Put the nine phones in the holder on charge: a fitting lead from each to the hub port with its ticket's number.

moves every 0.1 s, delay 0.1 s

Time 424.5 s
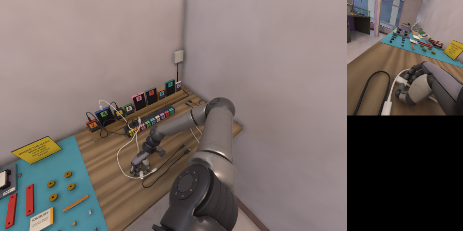C546 R462657309508586450405492471004t516527590i515550591m505537560r492534553e537577330 E437546

R496496509i503485492r500500498
R494495513t500511495i502489495m500500497r500500498
R494495515t500507496i502493496r500500498
R495493512m500500497r500500498
R496489509r500501498
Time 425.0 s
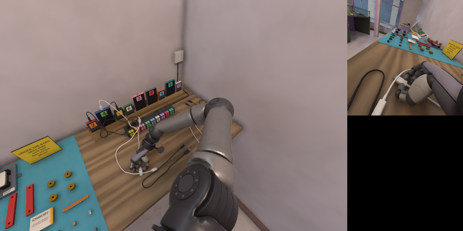C546 R461656313508586450405492471004t515527590i515550592m505537556r492534550e537578330 E437546

R497483506t500507497m500500498r500501498
R498481504
R499486501
Rt500508497i500491496m500501499r500501499
hold
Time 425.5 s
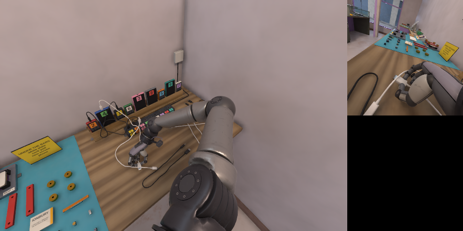C546 R460650316508586450405492471005t515526590i516550592m505537554r492535548e538576330 E437546

hold
hold
R496493506511500501500
R491486514523500503500
R487480522535498505500
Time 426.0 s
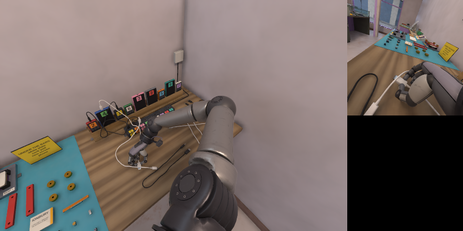C546 R459649318507589456405493470005t515526590i515550592m505538553r492536547e539574329 E437546

R486479526541496506500
R487479529544492509500
R488481532545489513500
R490483533545486518500
R492486534543485522500e512481492
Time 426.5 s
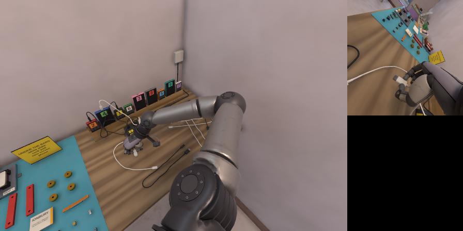C546 R453641332495598517409502459005t515526590i515550592m505538553r492536547e545568327 E437546

R495488534540484526500e514483491
R498489534537483529500e514491491
R500491535534483531500e512504493
R502492538531486532500
R505494541523489526500t501510496i502491495
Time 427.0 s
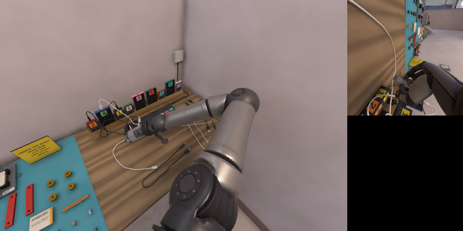C546 R450634350450563560421496439005t515526590i515550592m505538553r492536547e550566324 E437546

R507494546516492519500t501509496i502492495
R511495550509496511500
R514499552504498505500
R515505552
R513513548
